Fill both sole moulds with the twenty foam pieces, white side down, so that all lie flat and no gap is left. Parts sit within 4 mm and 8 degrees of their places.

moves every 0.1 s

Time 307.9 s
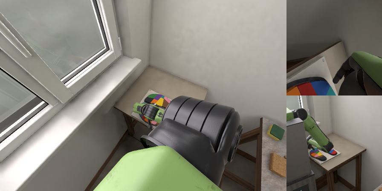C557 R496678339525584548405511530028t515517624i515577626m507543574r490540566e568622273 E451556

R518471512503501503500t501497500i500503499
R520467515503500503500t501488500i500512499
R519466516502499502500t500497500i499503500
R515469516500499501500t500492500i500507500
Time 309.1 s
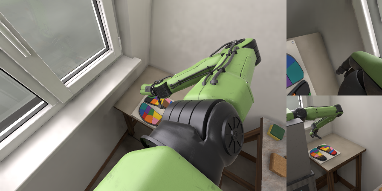C557 R507651352525585547405512529070t515488623i515603625m507543574r490540566e577562326 E451556

hold
hold
hold
R500500500
hold
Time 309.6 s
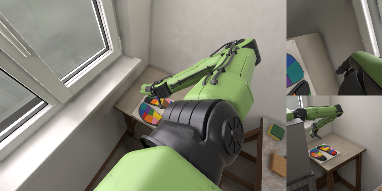C557 R507651352525585547405512529070t515488623i515603624m507543574r490540566e577562326 E451556

hold
hold
hold
hold
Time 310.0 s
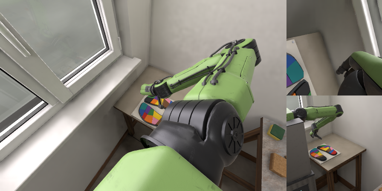C557 R507651352525585547405512529070t515488623i515603624m507543574r490540566e577562326 E451556

hold
hold
hold
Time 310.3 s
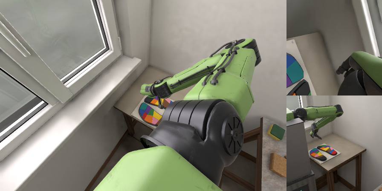C557 R507651352525585547405512529070t515488623i515603624m507543574r490540566e577562326 E451556

hold
hold
hold
hold
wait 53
done
